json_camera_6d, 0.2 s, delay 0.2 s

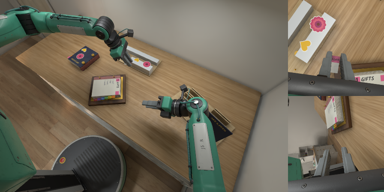R 13 36 588, -85 -6 52, 46 37 80, 24. L -77 -180 722, 44 49 75, -17 87 -47, 18. Base. Camera 659, -3 -49 -87
{"right": {"position": [0.013, 0.036, 0.588], "rotation": [0.241, -0.926, 0.291, 0.464, 0.373, 0.803], "gripper": 0.024}, "left": {"position": [-0.077, -0.180, 0.722], "rotation": [0.885, -0.080, -0.459, -0.165, 0.867, -0.471], "gripper": 0.018}, "base": [0.000, 0.000, 0.000]}

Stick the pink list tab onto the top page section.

{"right": {"position": [0.107, 0.059, 0.543], "rotation": [0.022, -0.994, 0.105, 0.692, 0.091, 0.716], "gripper": 0.024}, "left": {"position": [-0.104, -0.109, 0.696], "rotation": [0.648, 0.346, -0.679, -0.690, 0.644, -0.331], "gripper": 0.016}, "base": [0.000, 0.000, 0.000]}
